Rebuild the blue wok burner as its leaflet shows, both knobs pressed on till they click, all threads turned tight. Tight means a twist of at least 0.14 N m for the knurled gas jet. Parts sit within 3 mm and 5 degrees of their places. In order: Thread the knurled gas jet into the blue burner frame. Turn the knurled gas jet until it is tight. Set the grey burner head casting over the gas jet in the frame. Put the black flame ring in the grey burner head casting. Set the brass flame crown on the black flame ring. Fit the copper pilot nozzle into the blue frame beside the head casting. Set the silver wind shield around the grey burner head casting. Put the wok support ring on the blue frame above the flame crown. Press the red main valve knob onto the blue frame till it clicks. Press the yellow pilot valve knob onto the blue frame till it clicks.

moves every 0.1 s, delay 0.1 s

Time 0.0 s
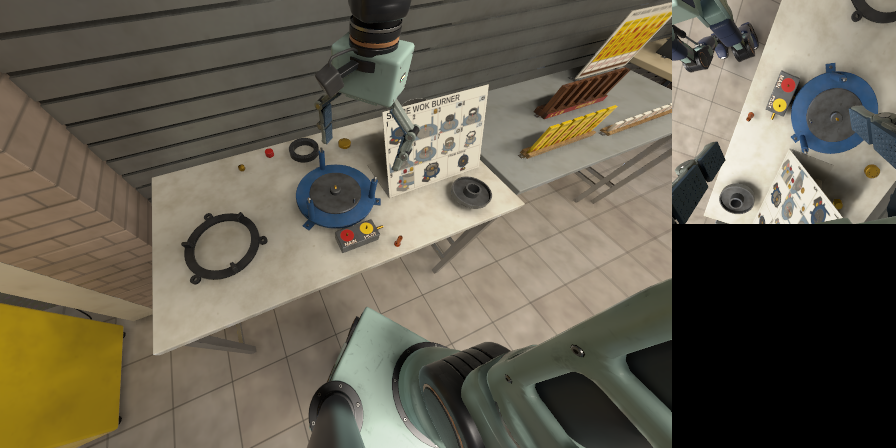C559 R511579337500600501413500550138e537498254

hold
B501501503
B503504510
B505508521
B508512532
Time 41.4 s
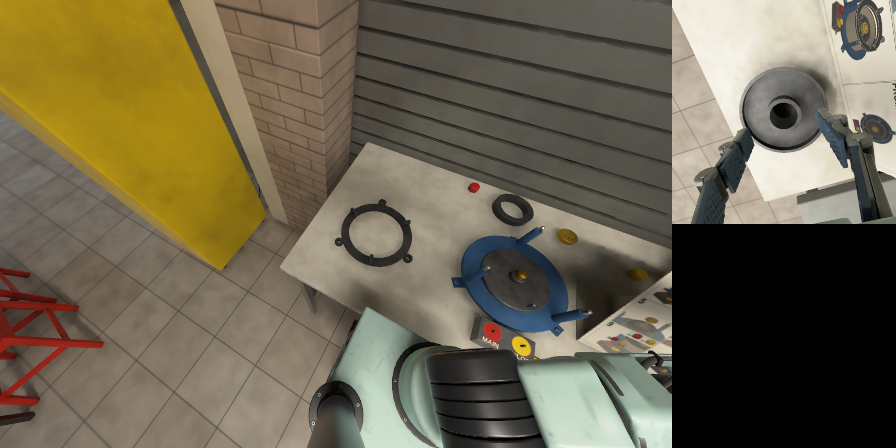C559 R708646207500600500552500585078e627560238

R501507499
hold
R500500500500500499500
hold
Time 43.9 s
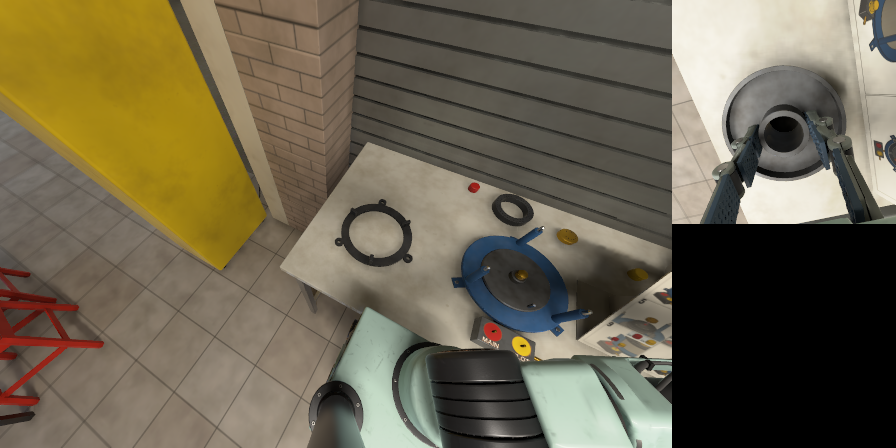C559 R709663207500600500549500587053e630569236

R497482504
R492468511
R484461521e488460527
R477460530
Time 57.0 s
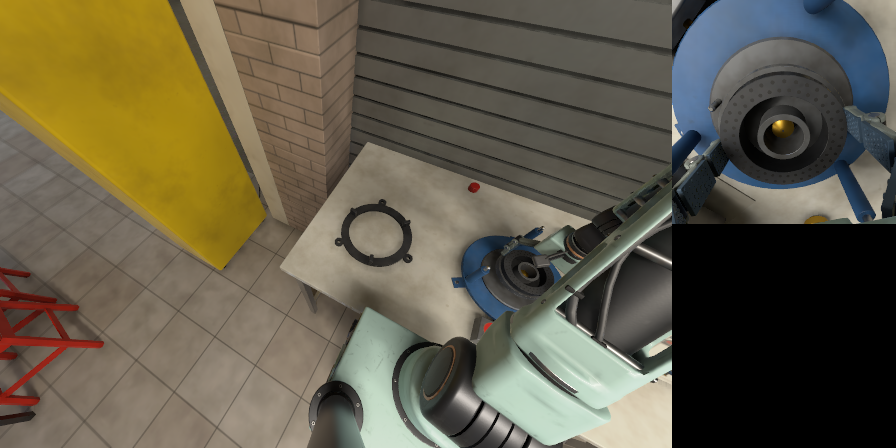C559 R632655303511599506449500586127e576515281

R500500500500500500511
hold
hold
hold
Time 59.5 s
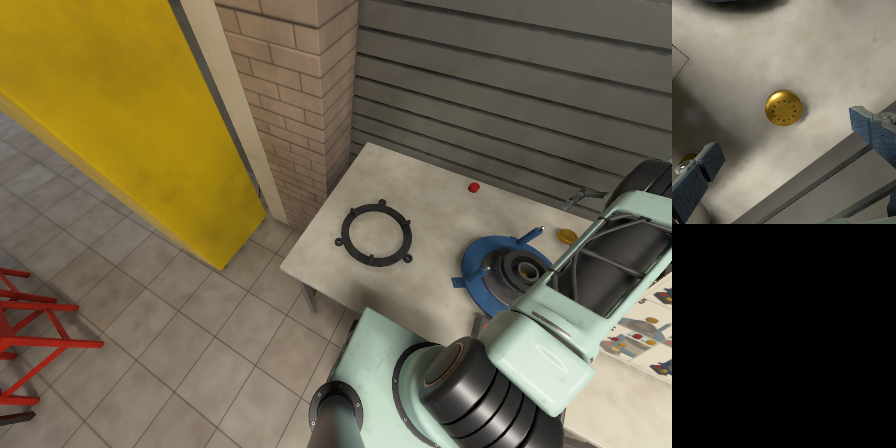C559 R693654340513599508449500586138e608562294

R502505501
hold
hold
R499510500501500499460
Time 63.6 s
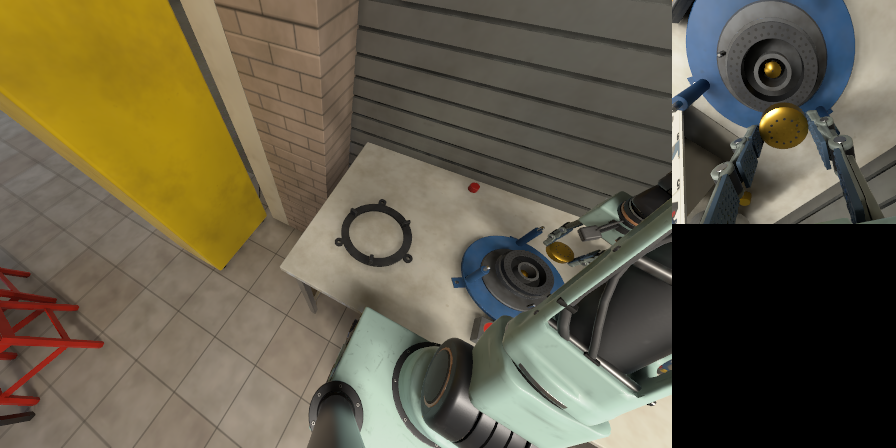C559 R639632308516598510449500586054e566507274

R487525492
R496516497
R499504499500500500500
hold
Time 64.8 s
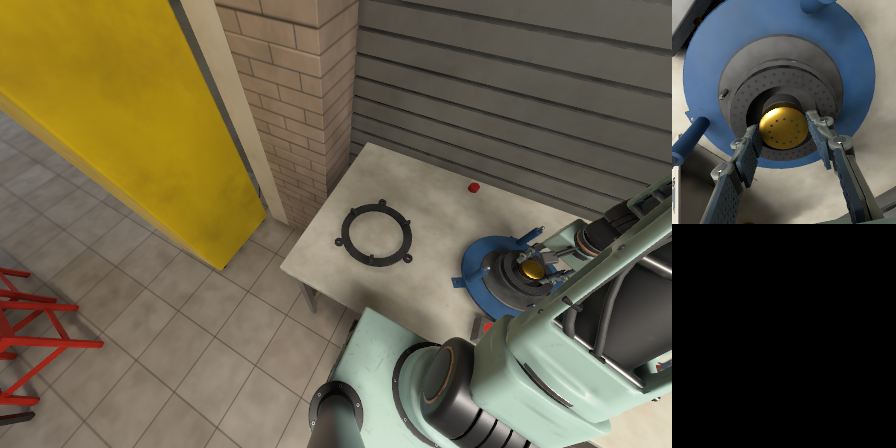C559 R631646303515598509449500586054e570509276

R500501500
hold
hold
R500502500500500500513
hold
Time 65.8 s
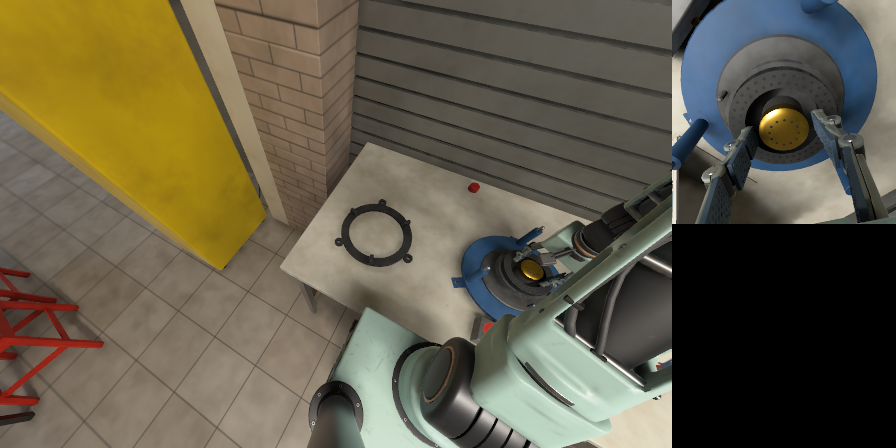C559 R631648303515598509449500586068e571510276

R499475493500499500500
R497475476499497502500
R496483458498496503500
R497491448498495503500
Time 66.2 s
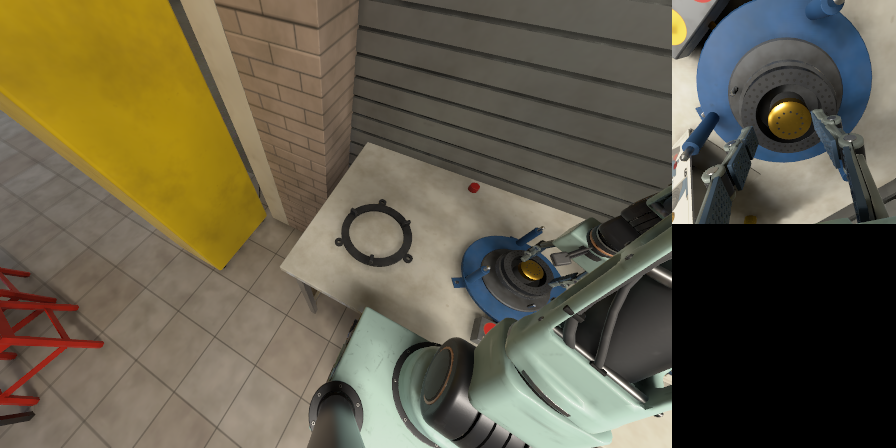C559 R631639298514599509447500585068e567506270

R496497447498495503500
R495500447497495503500
R495500446497495503500
R495500445497495504500
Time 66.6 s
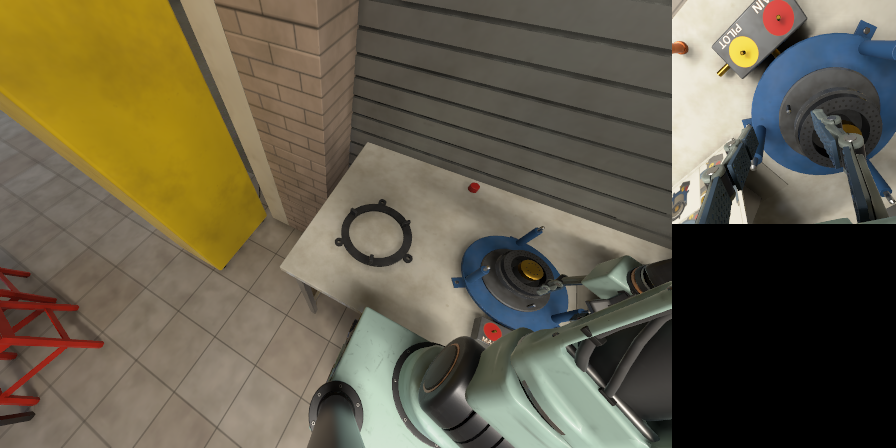C559 R629637275510599507441500580068e566502259

R496500446497494504500
R496501447497494503500
R495503447497495503500
R496510450496496502500
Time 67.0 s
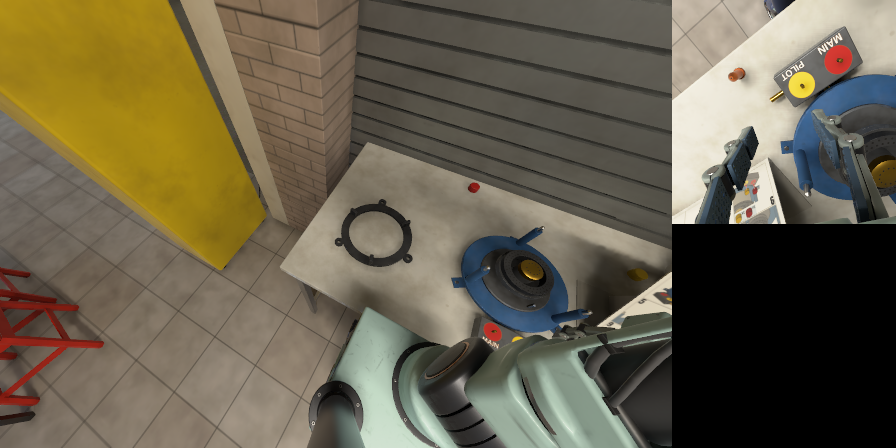C559 R627637251504600505434499575068e567501251

R497518455496496502500e522508500
R498524470497496502500e527511503
R499525485498497502500e526512503
R499516494e516508503
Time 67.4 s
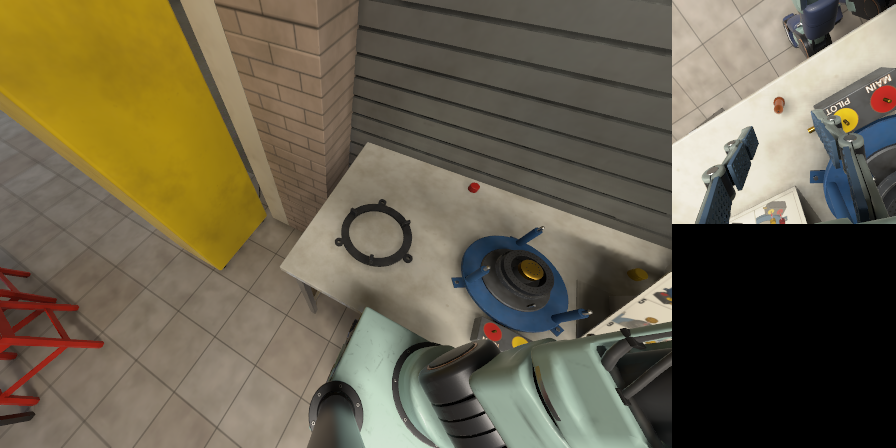C559 R625644233501600501429500571068e576504249

R500505499
hold
hold
R501515500500500499474
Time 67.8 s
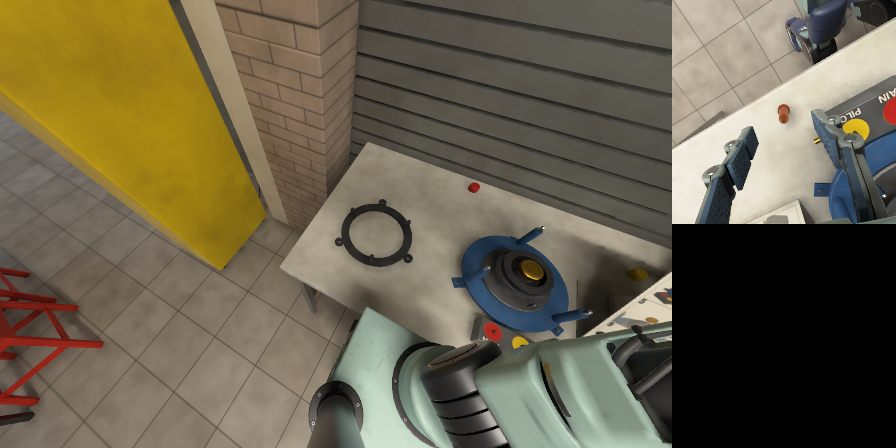C559 R625648231500600500428500570068e580506250

R502530500
R502533500
R500529500
R499522500
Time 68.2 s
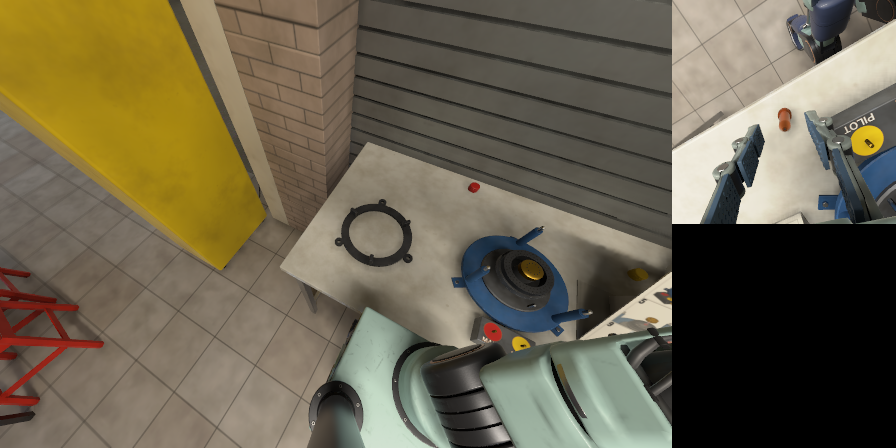C559 R625658231500600500428500570046e589511249

R500516500
R501509500
hold
hold
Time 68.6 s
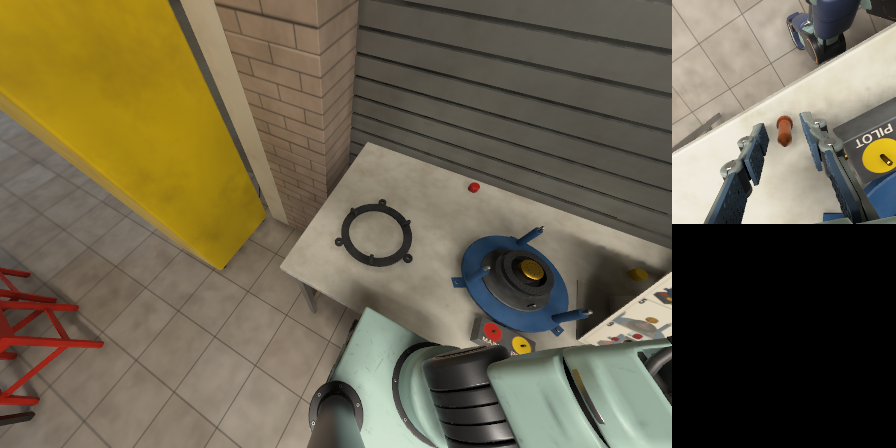C559 R625666231500600500428500570042e596515247

hold
R500500500500500500460
R500500500500500500460
R500500500500500500460
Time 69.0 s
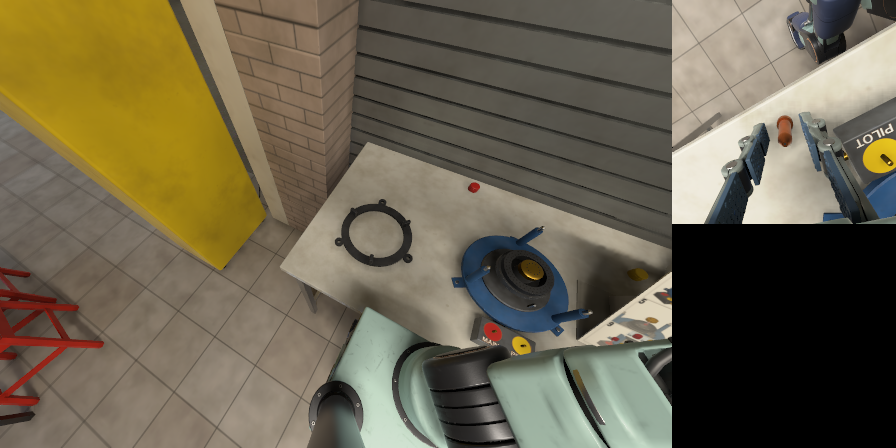C559 R626666231501600500428500570036e596515246

hold
hold
hold
hold
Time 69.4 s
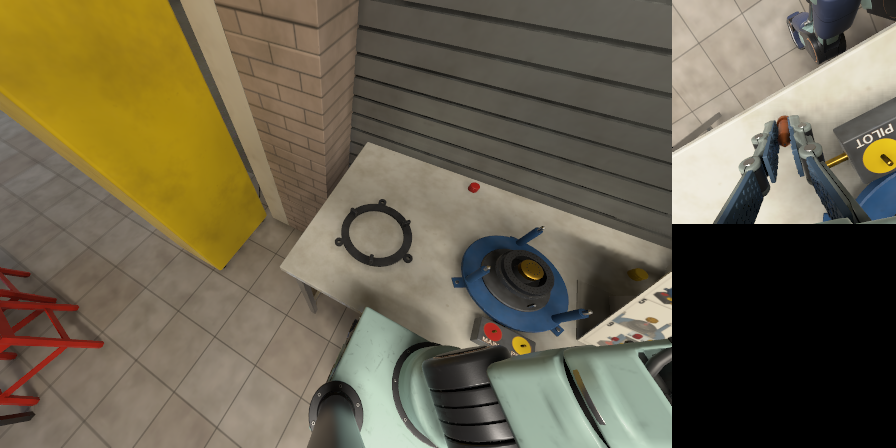C559 R626666231501600500428500570013e596515246

hold
R500497500
R500486501500498500500
R500473503500495500500
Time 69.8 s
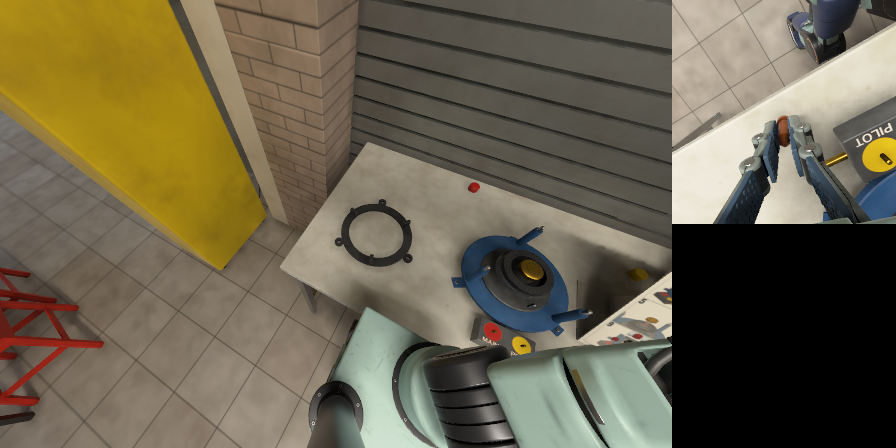C559 R625665231501600500428500569013e595515246

R501462510500490500500
R503457520500486500500
R505463533499483501500
R506472544499481501500
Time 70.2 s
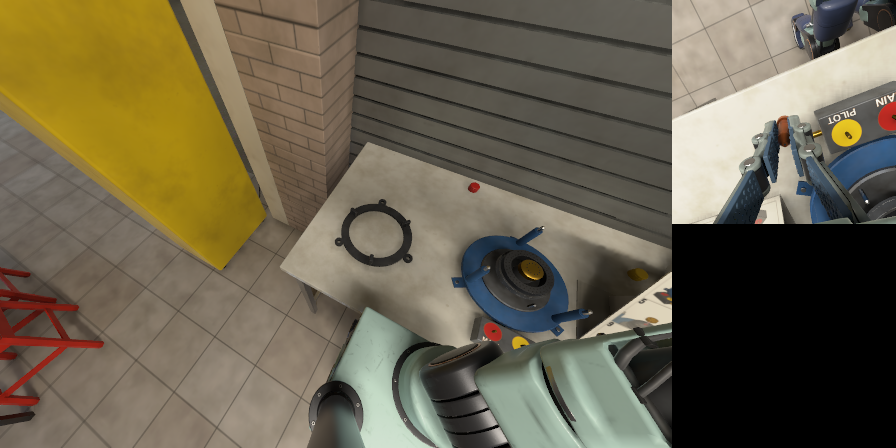C559 R627648237501600500417501556013e581506250

R507480550500481501500
R507484551501481500500
R507485551501481500500
R507486552501481500500
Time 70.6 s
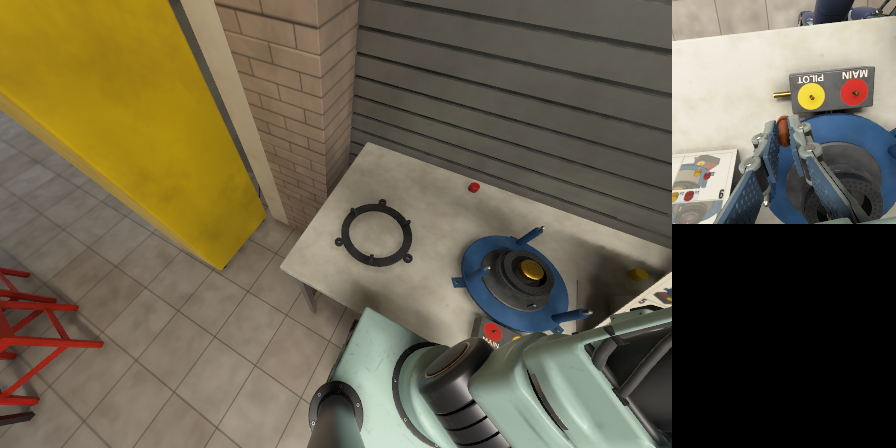C559 R629639259500600499405501530013e572503255

R507494552501482500500
R506504547501484500500
R504515532501487500500
R502522515501491500500
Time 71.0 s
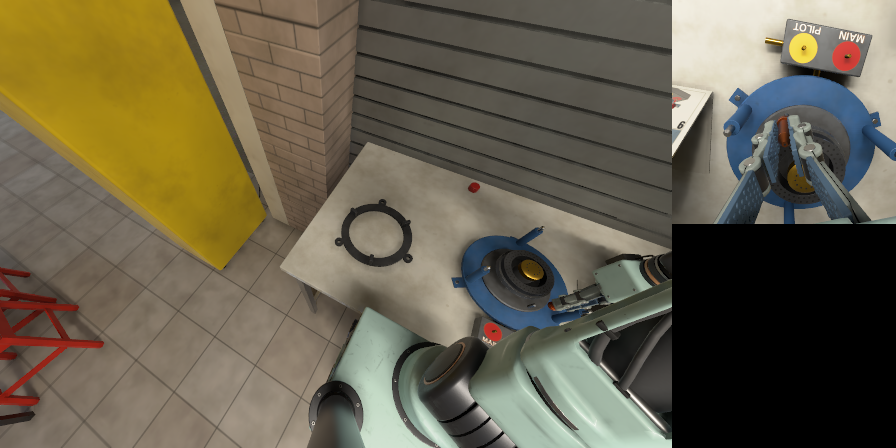C559 R632638280500600500400500504013e573505262

R501515504
R500505500
R499500500500500500500
hold
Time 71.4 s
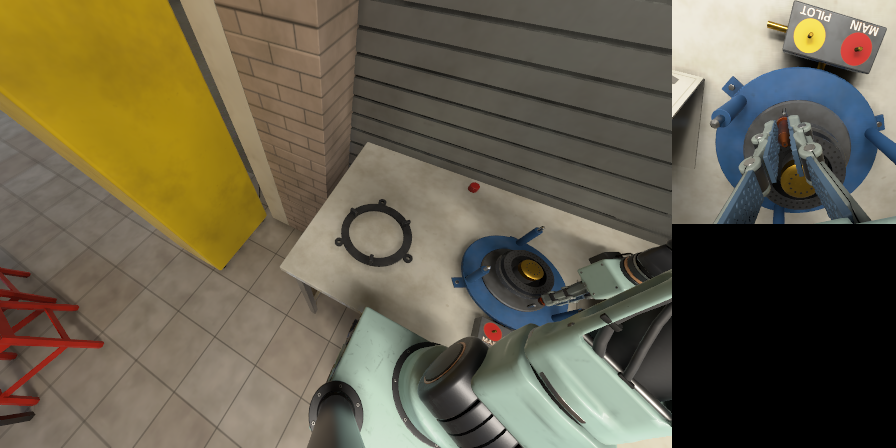C559 R633644282500600500400500499013e577508265

R500502500
R500510499500500499500
R500518498
R500519499e509507508
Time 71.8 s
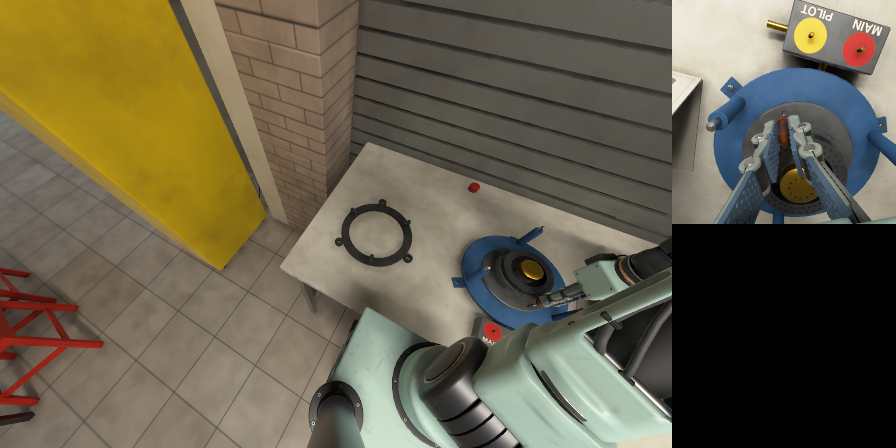C559 R633647282501600500400501499013e578509266

R500516499e508507508
R500511500
R500508500
R499507500
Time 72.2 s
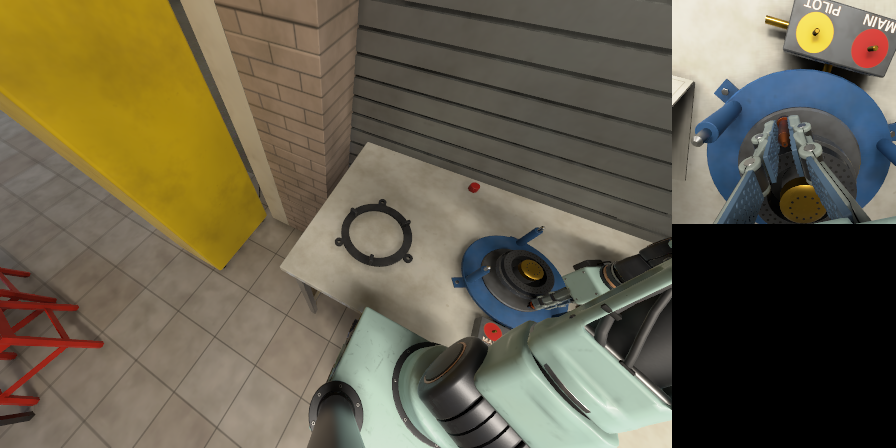C559 R633653282501600500400501499013e582512269

R499507500
R500507500
R500506500
R500504500
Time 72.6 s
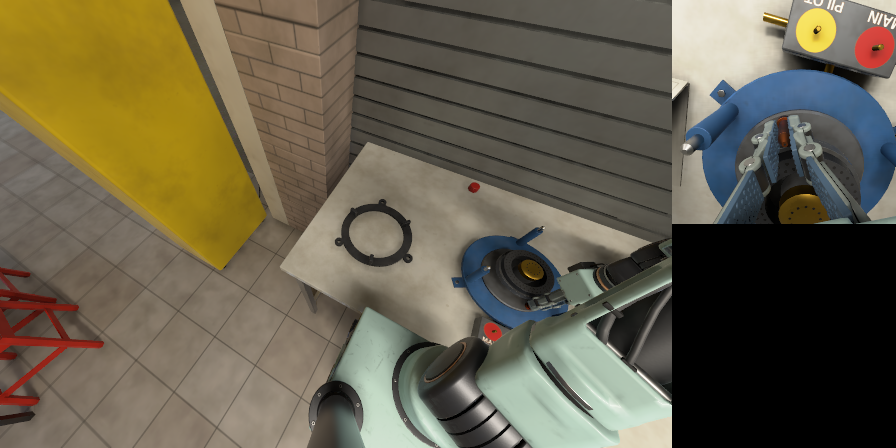C559 R632656282501600500400501499013e584513270

hold
hold
R500502500500500500517
hold
hold
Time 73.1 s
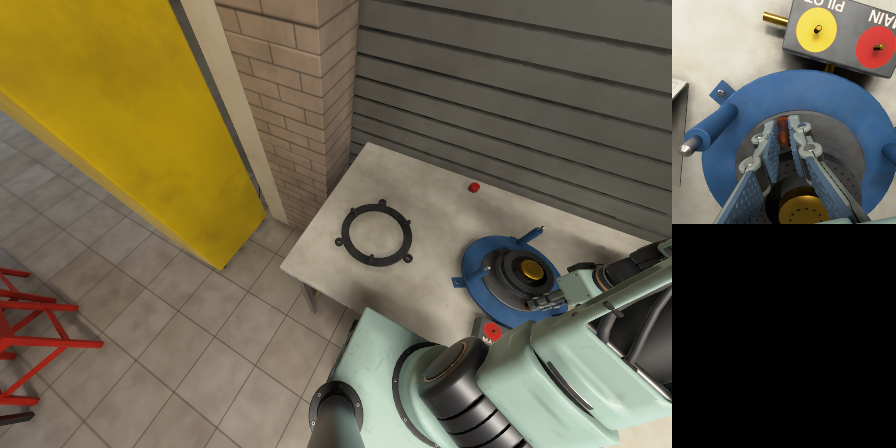C559 R633656282501600500400501499014e585514270

hold
hold
hold
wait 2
R500493500
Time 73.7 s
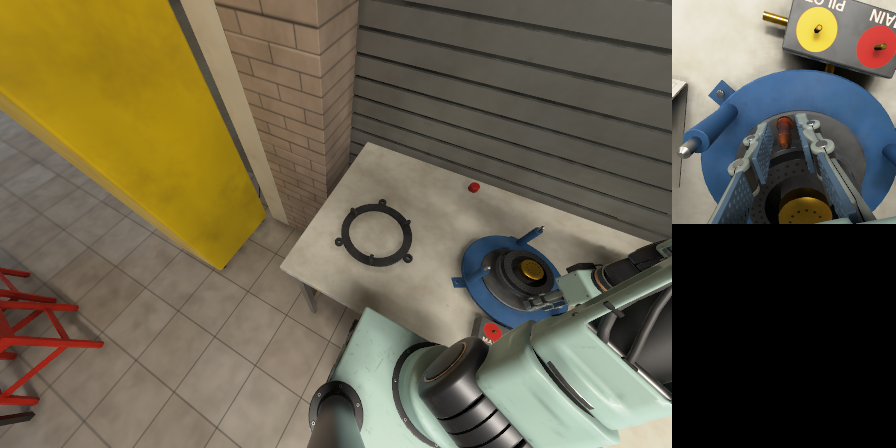C559 R632657282501600500400501499030e585514270

R500485500
R500473500
R500464500
R501460500
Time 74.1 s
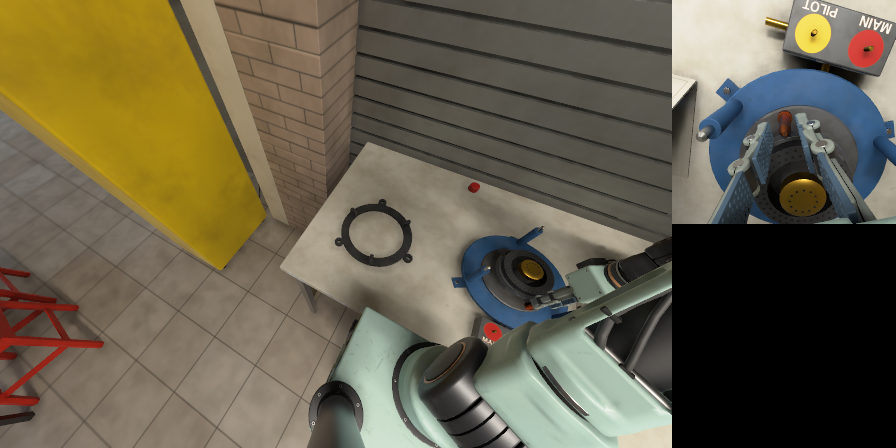C559 R632648282501600500400501499030e581511268

R501461500500500500500
R501460501
R500464500
R500477500
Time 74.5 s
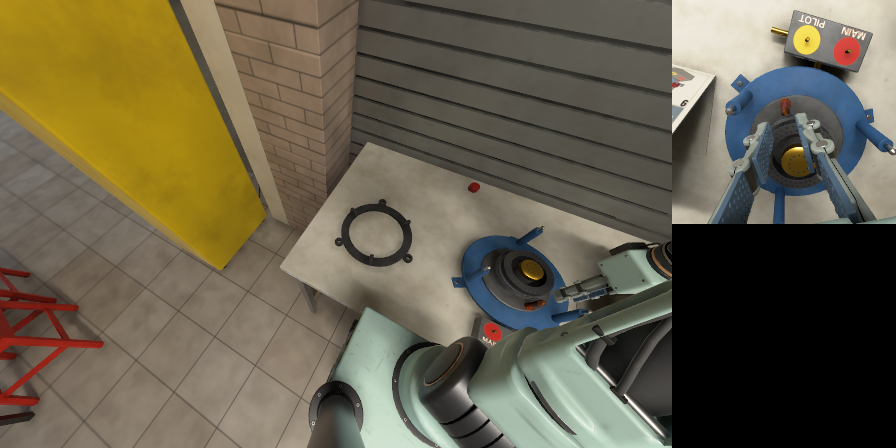C559 R633631282502600501400502499030e570504261

hold
hold
hold
R500500500
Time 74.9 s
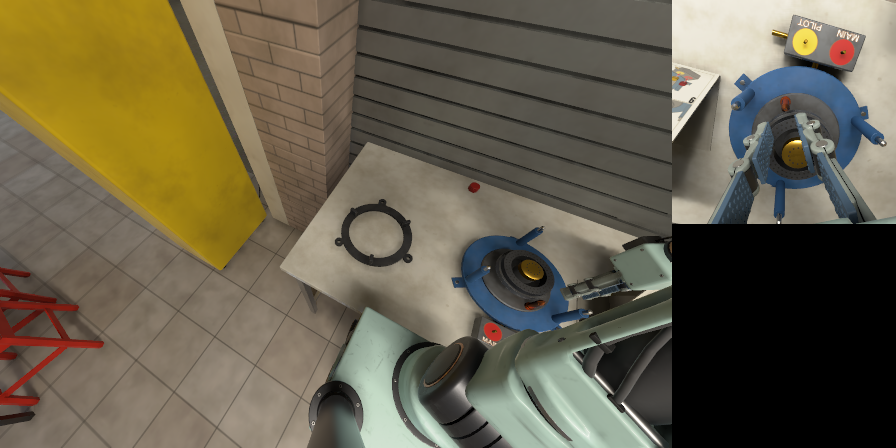C559 R632627282501600500400501499030e567502259

B500498500
B500494500
B500489500
B501484500
B501480501
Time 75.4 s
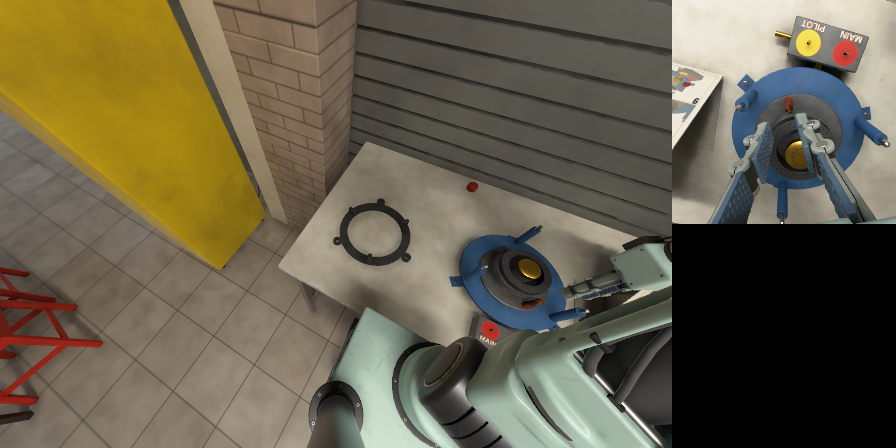C559 R633627282501600500400501499030e567502259

B501477501
B501474501
B501471500
B501468500
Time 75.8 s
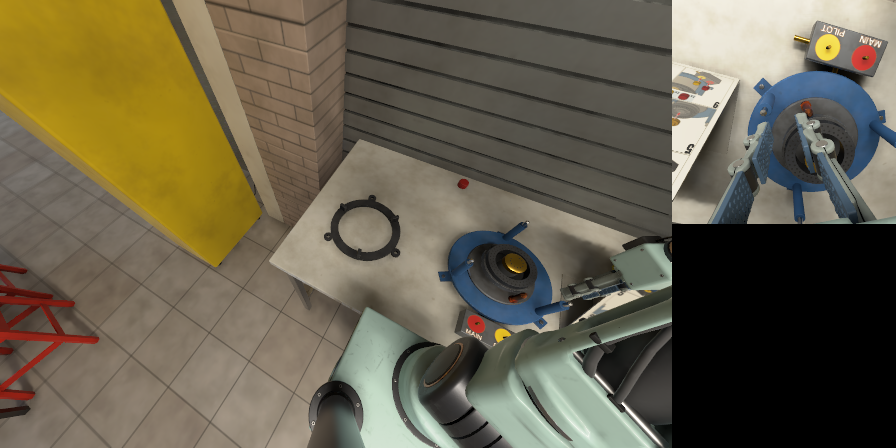C559 R632627282501600500400501499030e567502259

B501466501
B501464501
B501463501
B501463501
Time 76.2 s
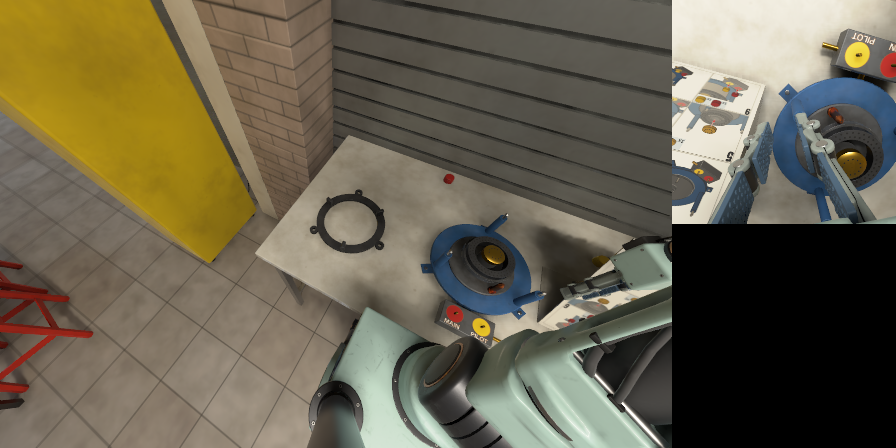C559 R632627282501600500400501499030e567502259

B502463501
B502463501
B501465500
B501467500
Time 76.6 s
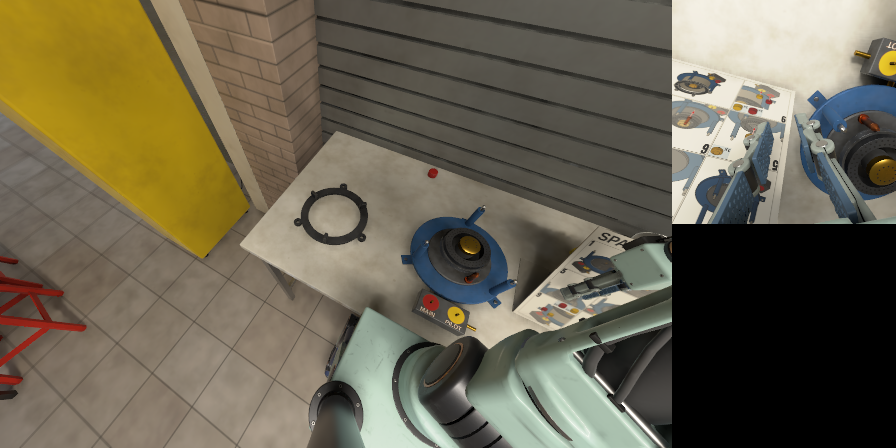C559 R632627282501600500400501499030e567502259

B501468501
B501471501
B501473501
B501477500
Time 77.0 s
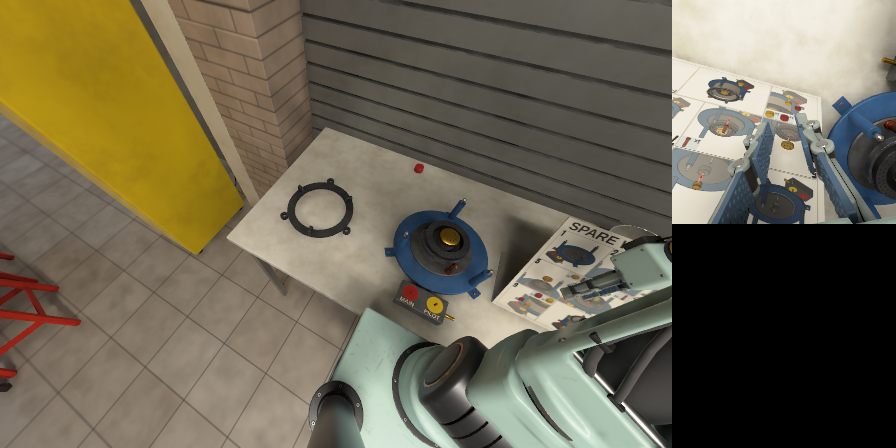C559 R632627282501600500400501499030e567502259

B501481500
B500485500
B500490501
B500494500
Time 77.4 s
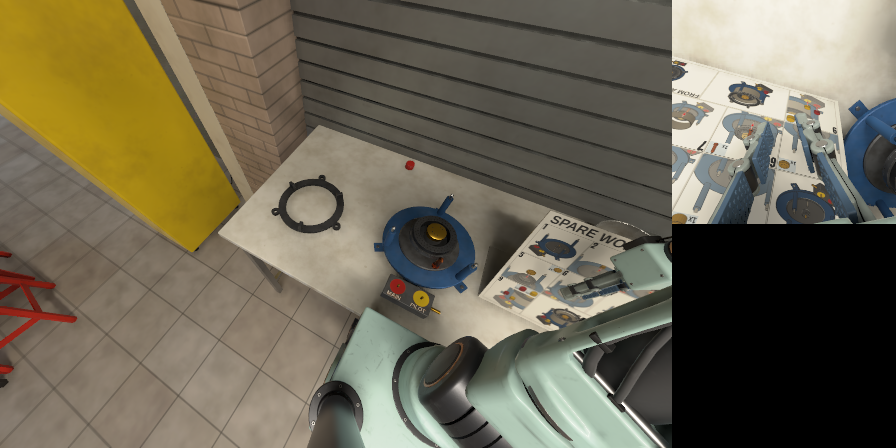C559 R632627282501600500400501499030e567502259

hold
hold
R500498500
R501487501
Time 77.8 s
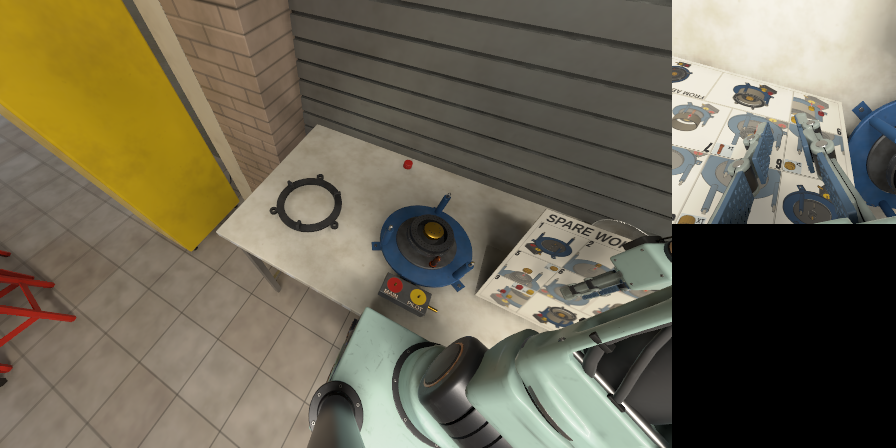C559 R632627282501600500400501499030e567502259

R503474502
R506462504
R512457508
R520457514
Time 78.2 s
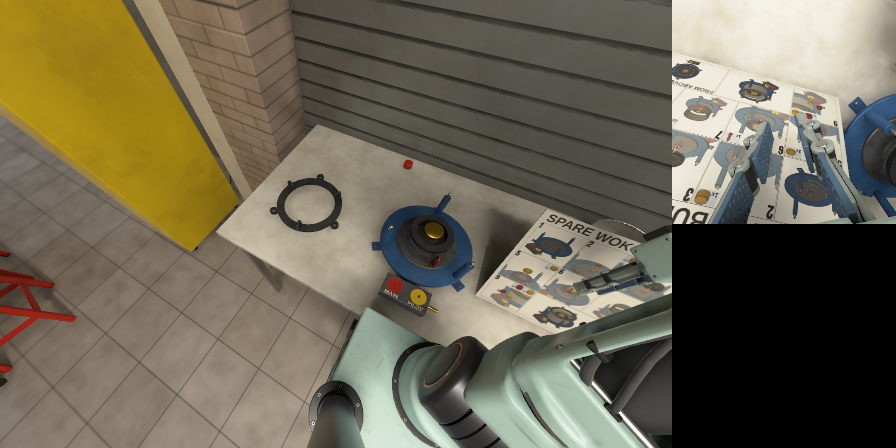C559 R633619282501600500400501499030e564501256

R528461519
R534471523
R539478526
R541487528
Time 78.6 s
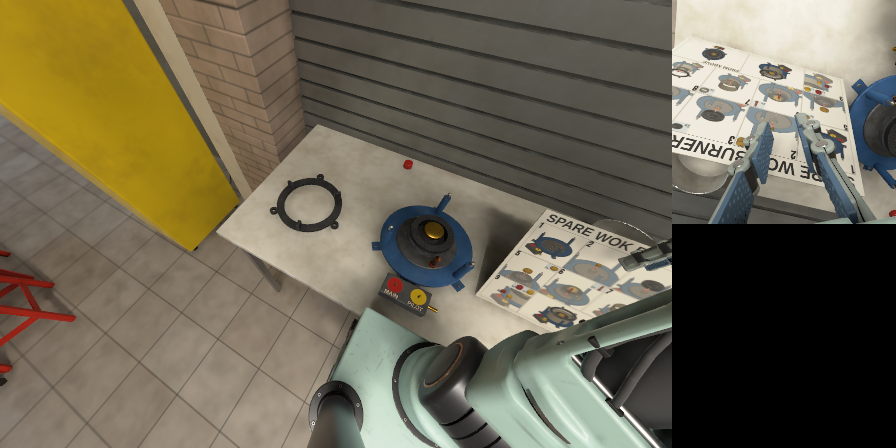C559 R645599290501600500400501499030e567502259

R543492530
R544499530
R543505530500500500500
R542512529
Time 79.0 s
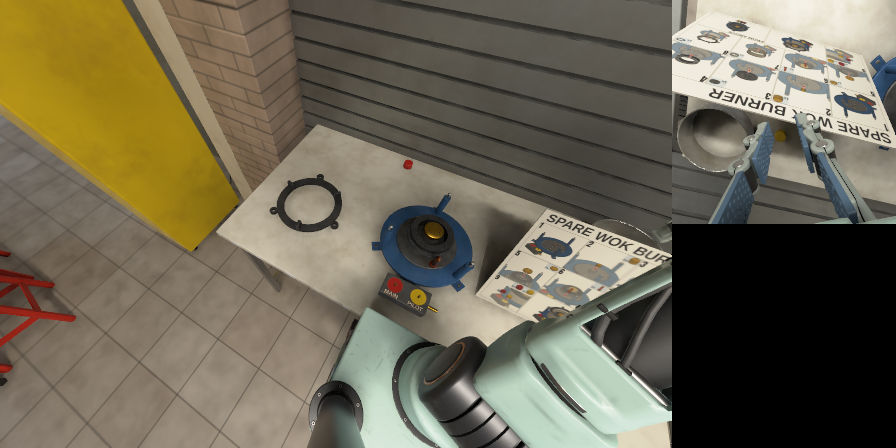C559 R663595303501600500400501499030e583513270

R541518528
R538525525
R535532523501501500500
R529540520
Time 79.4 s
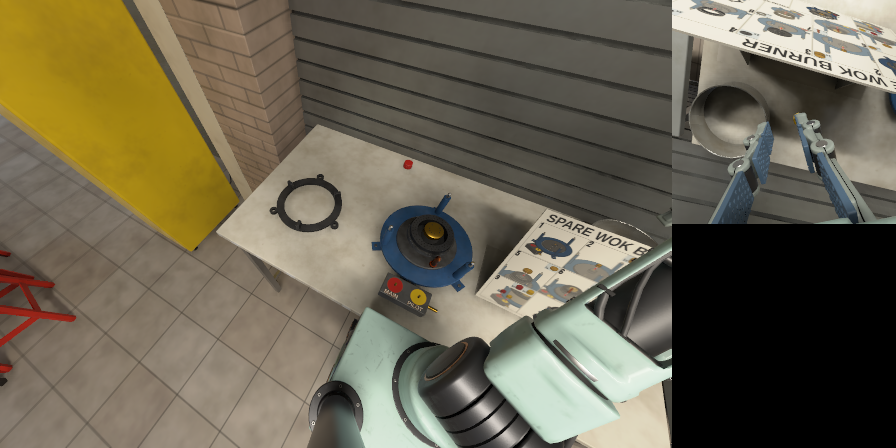C559 R681601315500600499400500499030e601532279

R522546515
R516548511
R512550508
R509551506
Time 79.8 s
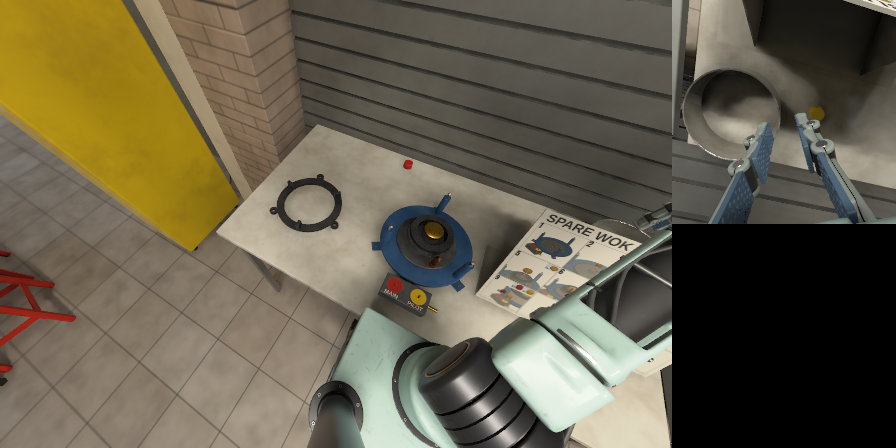C559 R691620321499600499400499500030e613553283

R506548504
R503541502
R501529500
R500516500
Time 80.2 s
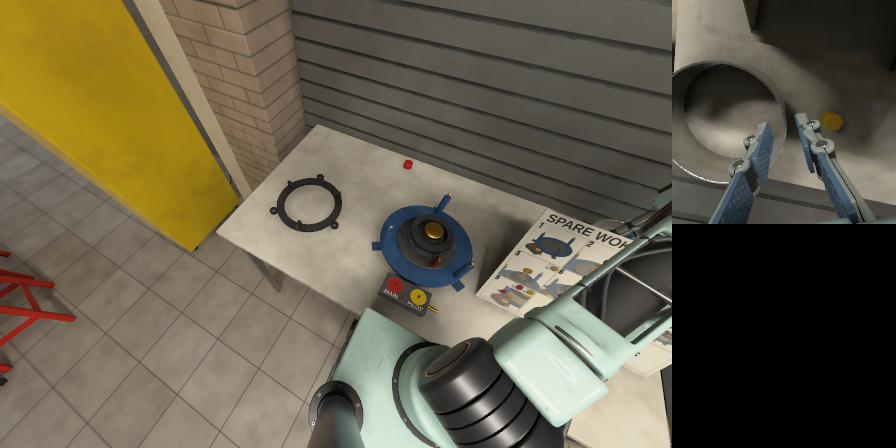C559 R694641323500600500400500500030e616563284

hold
hold
hold
R500514499
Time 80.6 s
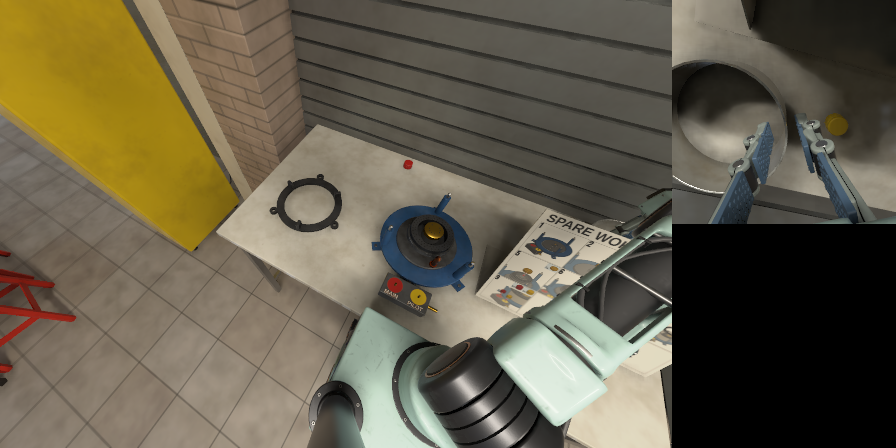C559 R694645323500600500400500499030e616564285

R500528498
R499533499
R500527500
R500520500
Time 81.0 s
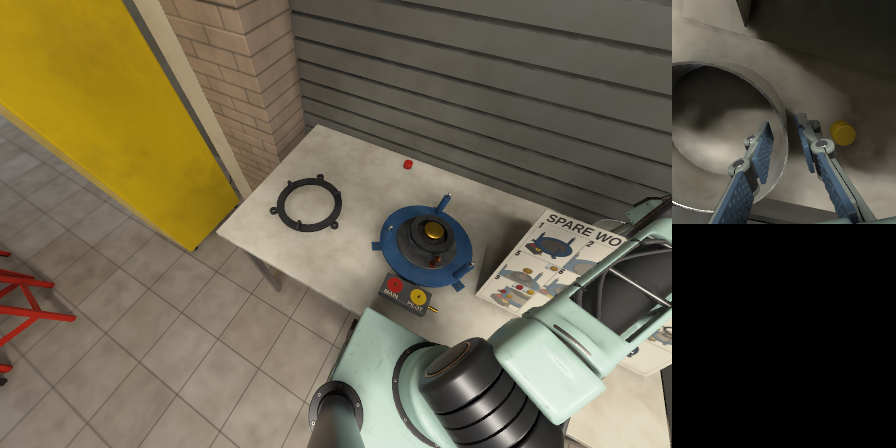C559 R694655323500600500400500499030e616568285

R500514500
R500507500
R500503500
hold
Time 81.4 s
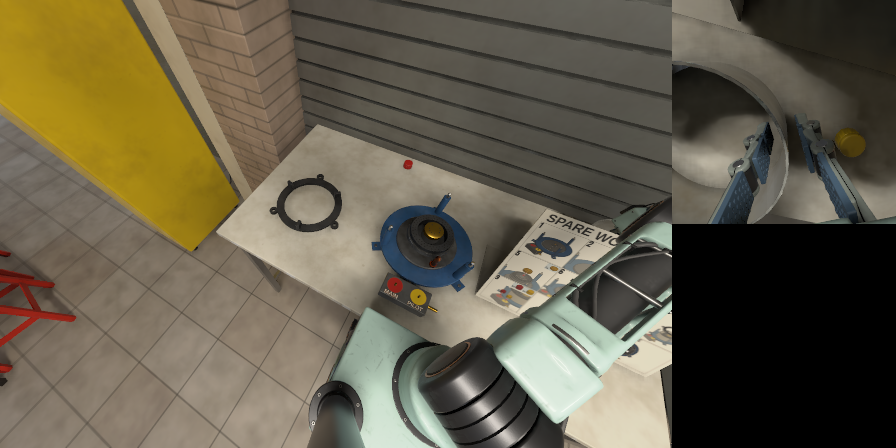C559 R694661323500600500400500499030e617571285

hold
R500500500500500500470
hold
hold
hold
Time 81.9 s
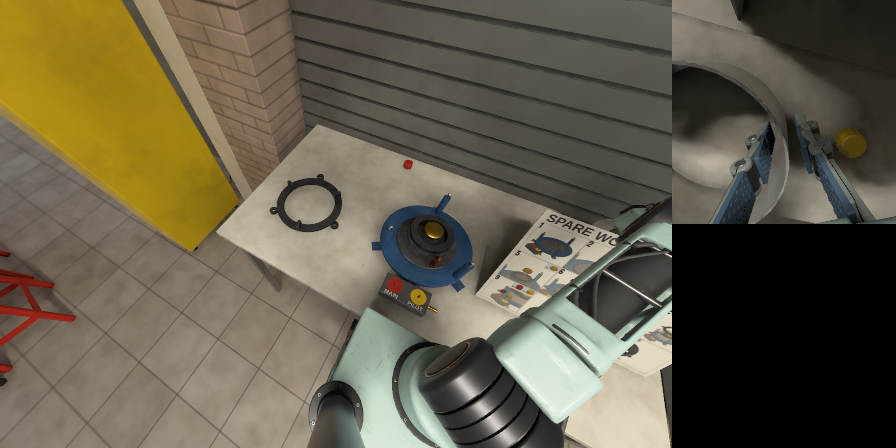C559 R694661323500600500400500499022e617571285

hold
hold
hold
hold
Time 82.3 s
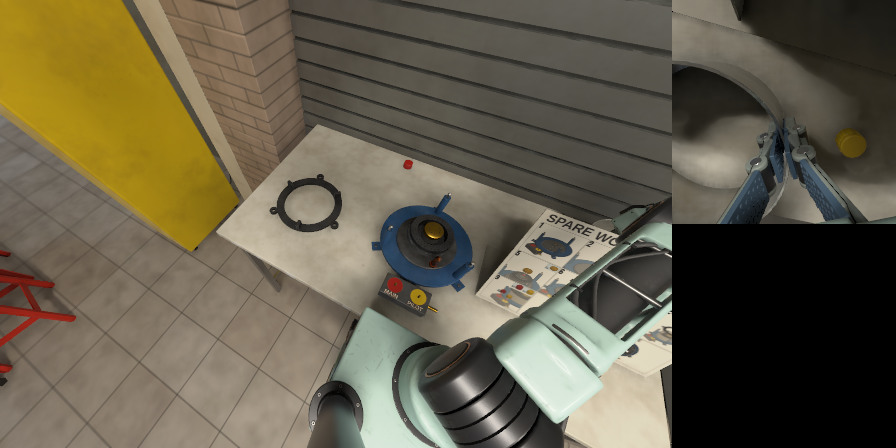C559 R694661323500600500400500499003e617571285

R500498500
R499486501
R496471503
R488459509
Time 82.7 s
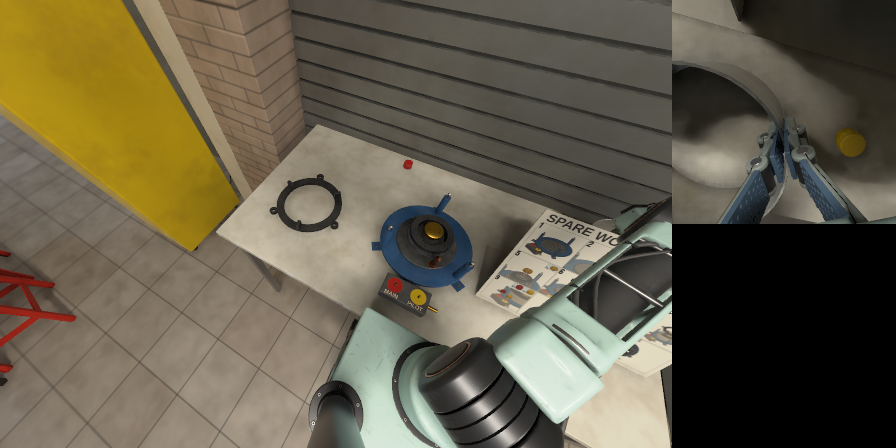C559 R693660323499600500400499499003e617570285

R479454515500501498500e478456512
R471455521500502498500
R468460522499503499500
R465465523500503499500
